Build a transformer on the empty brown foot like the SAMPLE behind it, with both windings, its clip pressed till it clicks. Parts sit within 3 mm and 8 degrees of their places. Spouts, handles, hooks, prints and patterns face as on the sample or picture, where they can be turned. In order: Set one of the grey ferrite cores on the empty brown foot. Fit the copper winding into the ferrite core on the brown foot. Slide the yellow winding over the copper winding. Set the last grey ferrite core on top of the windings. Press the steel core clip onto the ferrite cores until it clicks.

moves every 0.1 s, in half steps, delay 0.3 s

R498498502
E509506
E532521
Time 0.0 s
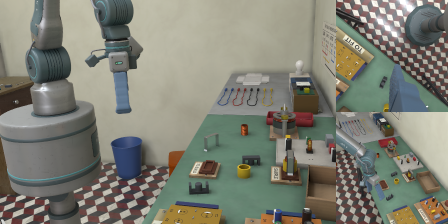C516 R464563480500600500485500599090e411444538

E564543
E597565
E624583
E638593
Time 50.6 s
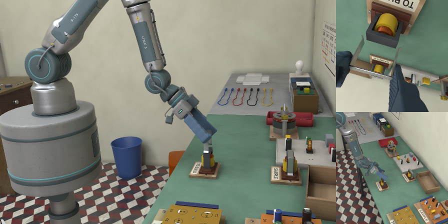C516 R530602530568571481527500596065e457467549

R498510499
R498512499
R498512499
R496516501
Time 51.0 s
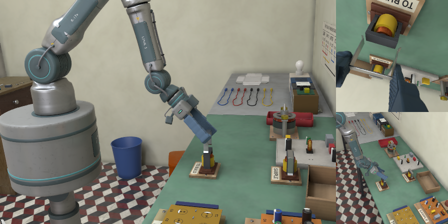C516 R530604530568571481527500596065e458468549

R496520501
R498522501
R498526501
R499532502
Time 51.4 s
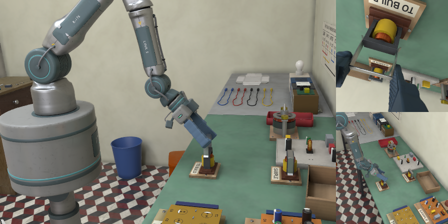C516 R530608530568571481527500596065e461471548

R497534503
R497524503
R497512503
hold
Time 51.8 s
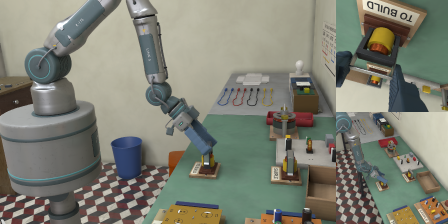C516 R530615530568571481527500596065e466477547

R498500501
hold
hold
R497506503
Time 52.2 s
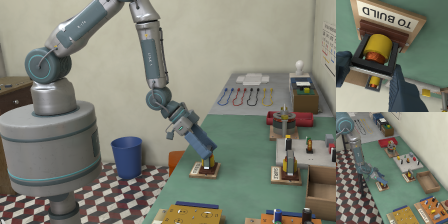C516 R530617530568571481527500596065e467479547

R497516503
R497522503500500500500
R497528503
hold
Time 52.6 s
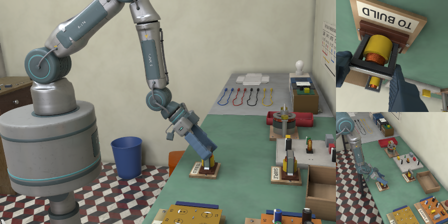C516 R530617530569570479527501596065e468480547

hold
hold
R496514501
R496502501
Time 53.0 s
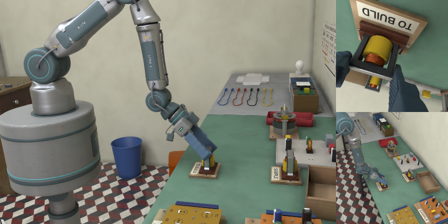C516 R530618530569569479527503596065e468481547

R496498501
R498494501
hold
hold
R498494501502500499510
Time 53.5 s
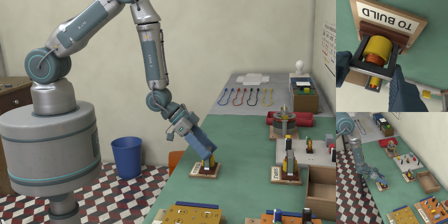C516 R530618530568570479527502596065e468480547

hold
hold
hold
R496496501502500499500
hold
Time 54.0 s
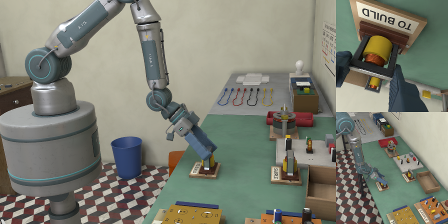C516 R530618530568570479527502596071e467479547

hold
R499496504
R497492505
R491484507
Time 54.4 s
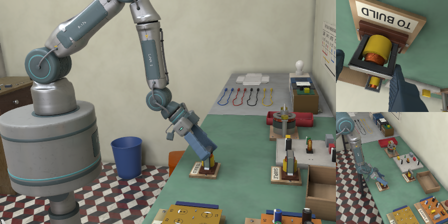C516 R530617530568570480527500596075e467479547

R483472507
R474458510
R462450511
R454448513
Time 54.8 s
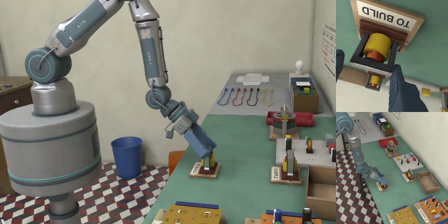C516 R529614531568570480528500596075e465476548

R458454514
R468466511
R481480505
R490490503
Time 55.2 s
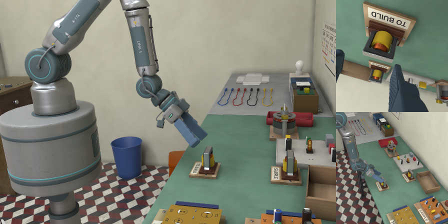C516 R520604533568570480527500596075e456466550

hold
hold
hold
hold
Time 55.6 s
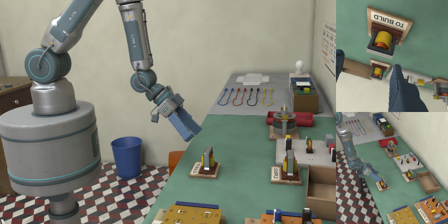C516 R518602534568570480527500596075e454464551

hold
hold
hold
hold
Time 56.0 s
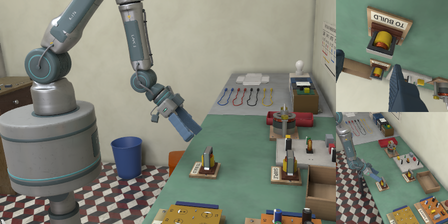C516 R518602534568570480527500596075e454464551

hold
hold
hold
hold
